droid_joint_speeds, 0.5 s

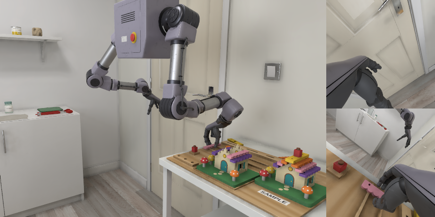R joints -16 5 112 42 -94 -84, 278 -189 831, 0 0 -100, 1 100 0, 30, tips 15 24 124, 22 69 126, 5 69 125, -11 40 66, -27 38 59. L joints -32 33 119 15 -48 21, 329 387 892, 0 1 -100, -100 0 0, 96, tips 15 12 123, 26 -105 124, 5 -106 125, -16 -106 122, -40 -102 103. Torso joints 575. Base. Camera -634 -1008 1237, 58 79 -18, 81 -59 1

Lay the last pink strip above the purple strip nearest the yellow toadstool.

[0.00, 0.00, -0.02, 0.00, 0.01, -0.01, 0.72, 0.000, 0.003, 0.001, 0.001, -0.004, 0.000, 0.000, 0.000, 0.000, 0.000, 0.000, 0.000, 0.000, 0.000, 0.000, 0.00, 0.00, 0.00, 0.00, 0.00, 0.00, 0.00, 0.000, 0.000, 0.000, 0.000, 0.000, 0.000, 0.000, 0.000, 0.000, 0.000, 0.000, 0.000, 0.000, 0.000, 0.000, 0.000, 0.000, 0.000, 0.000]
